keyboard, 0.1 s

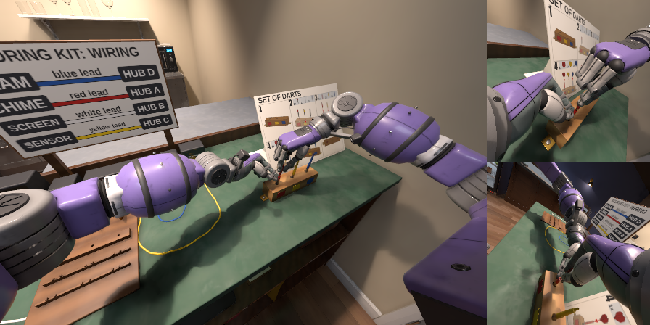R 117 315 374, -25 97 -3, -95 -25 -17, 0, tips 14 37 124, 16 54 126, 6 44 68, -10 42 60. L 100 352 381, 81 58 -8, -10 0 -100, 0, tips 11 -39 124, 18 -48 124, 6 -44 67, -10 -41 60. Base. Head -24 38. Camera 430, 0 62 79, 100 0 0

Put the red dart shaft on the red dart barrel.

R> f2
